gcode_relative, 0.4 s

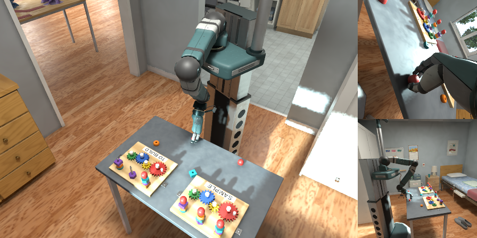R 257 130 21, 15 -14 -98, 68 74 0, 26, tips 15 24 125, 21 64 126, 4 66 126. Base. Camera 852 863 1020, -42 -61 -67, -82 57 -2

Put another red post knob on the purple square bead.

G91 G1 X1.2 Y0.0 Z9.5 A0.0 B0.0 C0.0 S21.9
M100 (thumb) -0.3 1.1 -0.3
M100 (index) 0.0 1.2 -0.4
M100 (middle) 0.0 -3.8 -0.6
